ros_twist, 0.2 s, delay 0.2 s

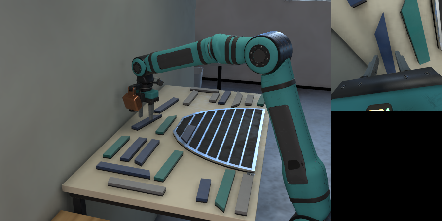R 792 -189 837, 0 0 -100, -99 15 0, 46. Camera 70 1096 1449, 41 -84 -37, -90 -44 -1

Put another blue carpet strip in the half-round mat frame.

twist: {linear: {x: 0.003, y: -0.002, z: -0.027}, angular: {x: 0.00, y: 0.00, z: 0.00}}
gripper: {position: 0.046}
